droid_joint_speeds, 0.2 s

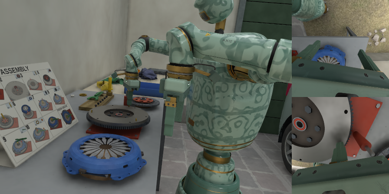R joints 112 51 -115 126 111 -86 90, 401 -211 88, 1 0 -100, 15 -99 0, 0. L joints 118 81 -100 126 136 -117 53, 377 364 189, 0 0 -100, 51 86 0, 110. Torso joints 286. Base. Camera 589 902 386, -23 -95 -23, -97 22 9

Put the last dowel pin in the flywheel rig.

[0.13, 0.00, 0.03, 0.05, 0.16, -0.08, 0.04, 1.00, 0.01, 0.02, 0.00, 0.02, 0.01, -0.01, 0.00, 0.00, 0.000, 0.000, 0.000, 0.00]
